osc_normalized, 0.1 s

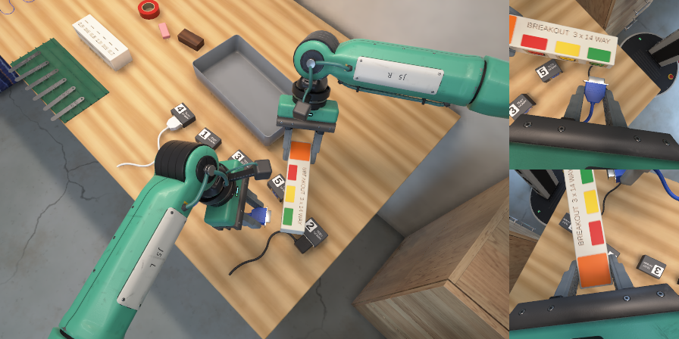R 613 -290 139, -34 36 -87, 75 67 -1, 45. L 574 -136 145, -38 -33 -87, -67 74 1, 30. Camera 427 7 799, 30 -28 -91, -65 -76 2

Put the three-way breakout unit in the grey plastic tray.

[0.000, 0.000, 0.000, 0.000, 0.000, 0.000, 0.37, -0.015, -0.024, -0.006, 0.000, 0.000, 0.000, 1.00]
